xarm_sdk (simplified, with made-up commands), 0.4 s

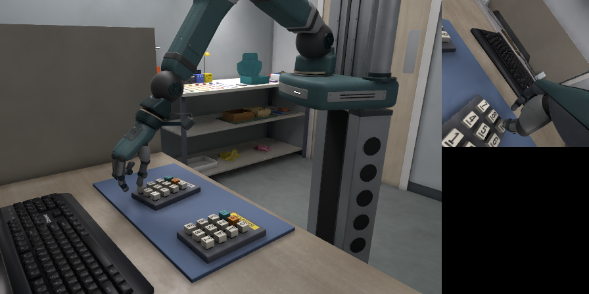R 634 279 55, 4 -12 -99, 82 57 -3, 11, tips 15 28 125, 16 65 126, 6 43 74. Camera 586 1008 365, -21 -93 -30, -98 22 0
arm.set_servo_cartesian([633.7, 278.8, 55.3, -178.1, 7.1, 125.1])
arm.set_gripper_position(99)
arm.move_thumb(15.3, 28.1, 124.7)
arm.move_index(15.7, 65.4, 125.6)
arm.move_middle(6.4, 43.3, 74.1)

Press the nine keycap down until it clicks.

arm.set_servo_cartesian([633.6, 277.5, 37.0, -178.2, 7.1, 125.1])
arm.set_gripper_position(100)
arm.move_thumb(15.4, 27.9, 124.7)
arm.move_index(15.6, 65.2, 125.5)
arm.move_middle(6.3, 43.9, 73.2)
